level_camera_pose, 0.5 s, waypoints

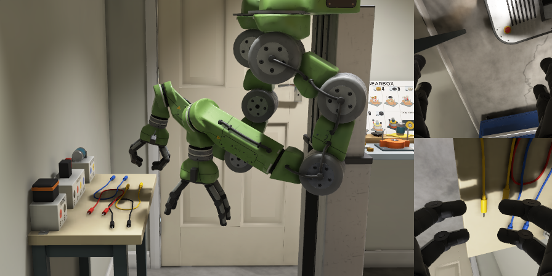R -198 470 1644, -27 96 8, -96 -26 -5, 32, tips 18 -24 130, 18 24 130, -18 24 130, -18 -24 130. L -21 473 1235, -4 100 9, 95 7 -32, 126, tips 18 74 147, 18 -74 147, -18 -74 147, -18 74 147. Base. Camera 550, 0 22 98, 100 -1 0
R450618661473596508404474495032t500500500i500500500m500500500r500500500 L495618559496600509595507468126t500500500i500500500m500500500r500500500 B500500500

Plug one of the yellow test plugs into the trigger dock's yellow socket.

R447628663488599503401489497019t500508498i500490497m500490497r500510497
